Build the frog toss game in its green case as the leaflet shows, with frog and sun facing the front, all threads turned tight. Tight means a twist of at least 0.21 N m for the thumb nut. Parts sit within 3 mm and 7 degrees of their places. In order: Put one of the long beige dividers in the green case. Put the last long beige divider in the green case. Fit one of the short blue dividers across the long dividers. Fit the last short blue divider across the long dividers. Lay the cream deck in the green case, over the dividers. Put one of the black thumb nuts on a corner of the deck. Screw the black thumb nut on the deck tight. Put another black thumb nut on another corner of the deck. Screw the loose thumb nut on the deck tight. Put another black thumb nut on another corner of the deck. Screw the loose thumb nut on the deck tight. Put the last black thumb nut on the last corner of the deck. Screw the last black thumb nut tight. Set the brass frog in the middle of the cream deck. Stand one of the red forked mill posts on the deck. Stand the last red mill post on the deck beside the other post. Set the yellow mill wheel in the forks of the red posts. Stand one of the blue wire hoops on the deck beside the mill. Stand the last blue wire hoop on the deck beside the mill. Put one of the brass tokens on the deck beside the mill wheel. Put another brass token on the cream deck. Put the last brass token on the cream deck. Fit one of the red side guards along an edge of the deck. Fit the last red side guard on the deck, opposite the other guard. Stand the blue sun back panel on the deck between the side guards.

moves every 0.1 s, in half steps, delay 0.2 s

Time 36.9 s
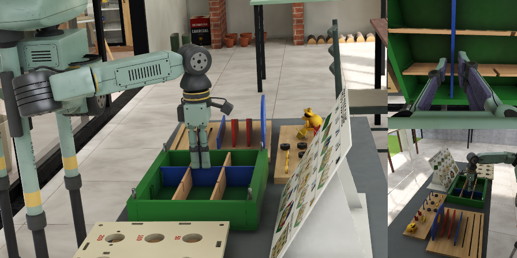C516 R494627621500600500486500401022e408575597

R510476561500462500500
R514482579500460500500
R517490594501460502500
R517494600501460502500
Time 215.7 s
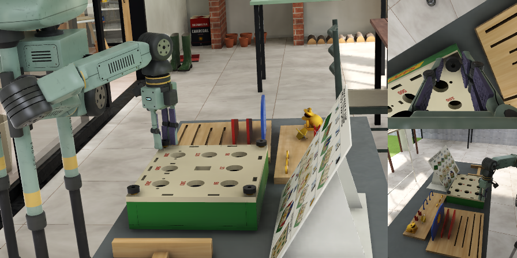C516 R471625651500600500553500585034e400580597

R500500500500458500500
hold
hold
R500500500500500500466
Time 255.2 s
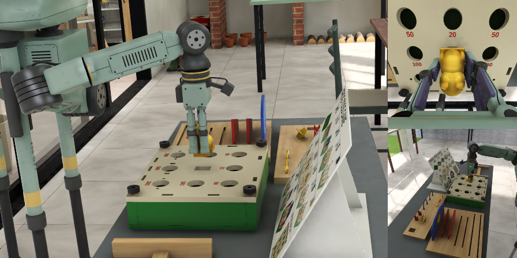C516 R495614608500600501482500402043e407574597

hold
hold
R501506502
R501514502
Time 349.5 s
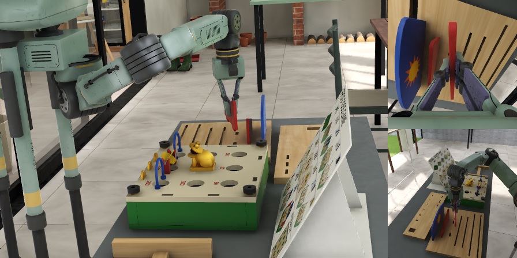C516 R517618692500600500401500484007e467565618

R488486444498462501500e471526469
R488488444500462500500
R488488444500462500500
R488486444498462501500
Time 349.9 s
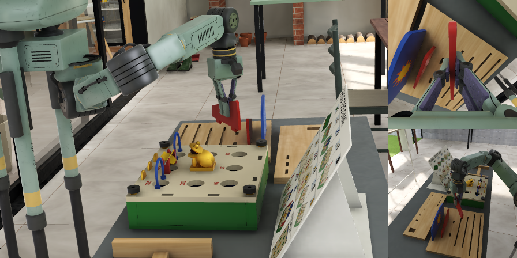C516 R514616680500600500409500458007e460569611

R487486447498462501500e460502479
R487488447498462501500e454490481
R488486446500462500500e455494483
R488486446500462500500e456494485
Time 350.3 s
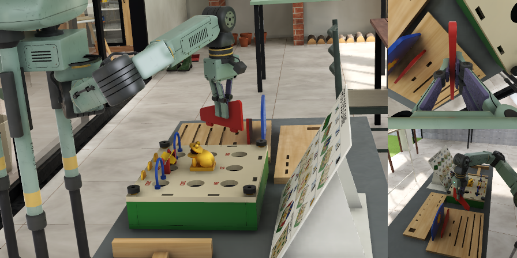C516 R512613668500600500425500434007e452573605

R489488441500462500500e452490487
R487488438498462501500e454496486
R487494442498462501500e457500487
R489502452500464500500e461496492
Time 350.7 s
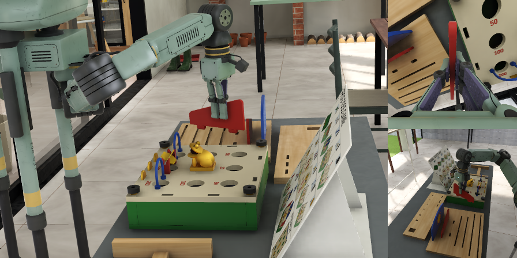C516 R509610656500600500446500416007e442571602

R492510464500462500500e470502492
R494516477498464501500e480502494
R497520488498472501500e486496498
R498518496500482500500e489492501
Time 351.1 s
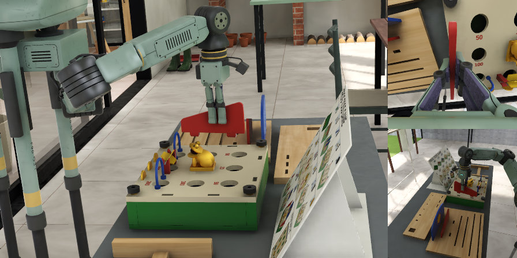C516 R507610647500600501467501405007e433572600

R499512498e494496501
hold
hold
hold
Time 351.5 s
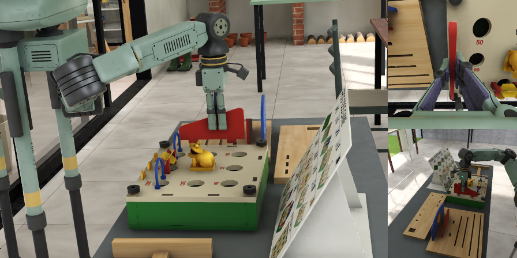C516 R506614646500600500482500402007e431571599

R500508500
R500516500
R500518500
R500516500
R500516500
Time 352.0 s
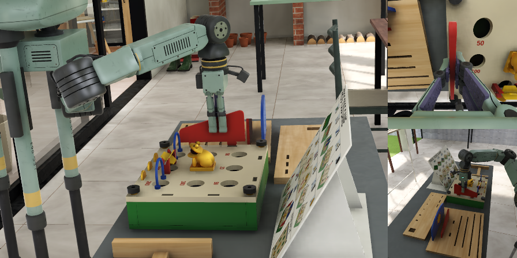C516 R507616646500600500481500402007e431572599

R500516500
R500512500
hold
hold
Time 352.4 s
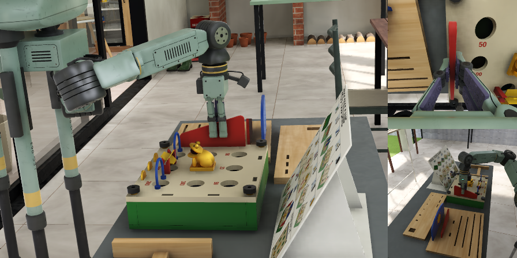C516 R507619646500600500481500402007e431573599

R500506500500500500513
hold
hold
hold
hold
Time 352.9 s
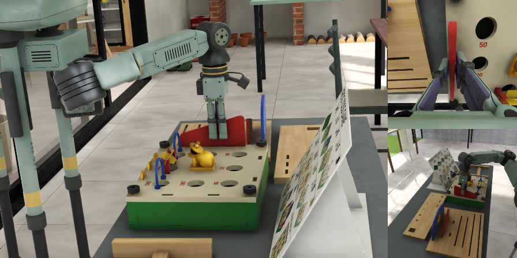C516 R507620646500600500481500402015e431574599

hold
hold
hold
R500476500
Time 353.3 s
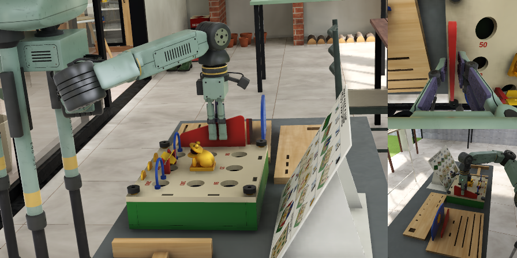C516 R507620646500600500481500402020e431574599

R500450500
R500432500500506500500
R501430502500516500504
R504442509500526500500
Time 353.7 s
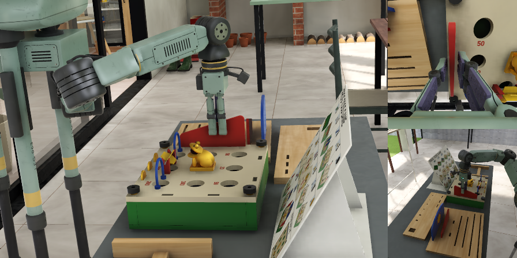C516 R507615646500600500481500402020e431571599

R506464517500534500500
R512482530500538500500
R517490541500538500500
R522498552500538500500e546494514
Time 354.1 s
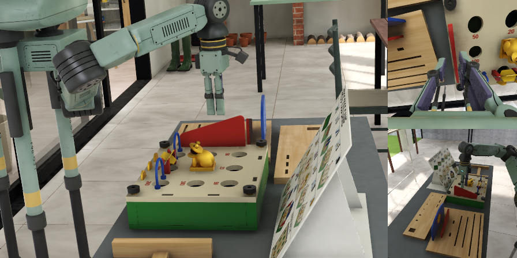C516 R507603647500600500465500406024e432563603

R527506563500540500500e558504515
R529514568500540500500e562502520
R529516568500538500500e562506520
R527514563502538499500e556504521
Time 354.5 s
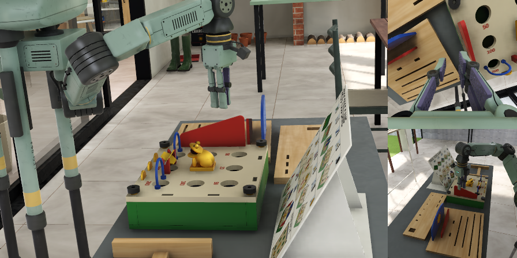C516 R512602658500600500440500420024e440560606

R526516561502538499500e557508522
R525516559500538500500e555512523
R526516561500538500500e555506528
R526514561502538499500e555512528
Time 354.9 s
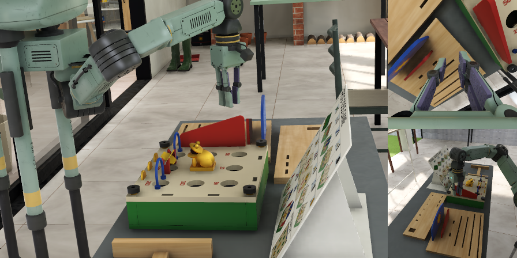C516 R517606671500600500420500440024e452561611

R526514561501538497500e554512530
R527518563500538500500e551502538
R526518567500538500500e546492543
R525520563502538499500e551512538
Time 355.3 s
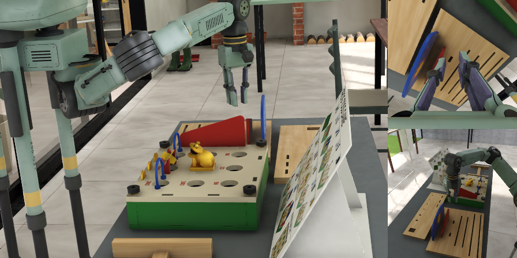C516 R523609684500600500407500464024e464563617

R524526557501538497500e548522533
R520530544500538500500e534514526
R512530530500536500500e520502519
R505528515500528500500
